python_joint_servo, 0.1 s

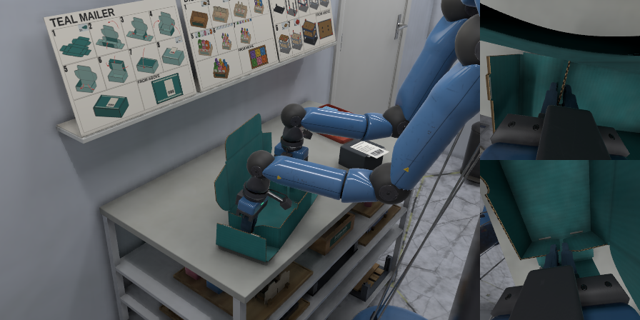R joints -21 14 87 0 -101 -57, 487 -58 72, 0 -1 -100, 98 -20 0, 10. L joints -4 14 79 1 -84 -7, 556 175 34, 17 -3 -99, -20 -98 0, 15. Torso joints 769. Base. Camera 259 1201 840, 26 -84 -48, -95 -30 0
right.servo_j([-0.368, 0.237, 1.527, -0.005, -1.767, -1.000])
right.gripper.move(0.010)
left.servo_j([-0.076, 0.248, 1.380, 0.021, -1.464, -0.129])
left.gripper.move(0.015)
torso.move(0.769)
base.move(0.000, 0.000, 0.000)

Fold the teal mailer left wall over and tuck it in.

right.servo_j([-0.364, 0.240, 1.481, -0.001, -1.724, -1.004])
right.gripper.move(0.014)
left.servo_j([-0.074, 0.270, 1.406, 0.024, -1.531, -0.129])
left.gripper.move(0.022)
torso.move(0.768)
